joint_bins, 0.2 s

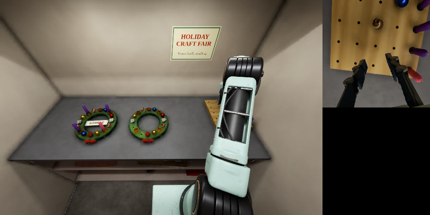R joints 19 55 -12 65 4 54 38, 615 -316 121, 4 -15 -99, -91 -41 2, 49. Torso joints 389. Base. Camera 1 134 726, 70 0 -72, -1 -100 0

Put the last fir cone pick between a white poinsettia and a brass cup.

142 147 125 91 133 145 133 90 128 128 128 128
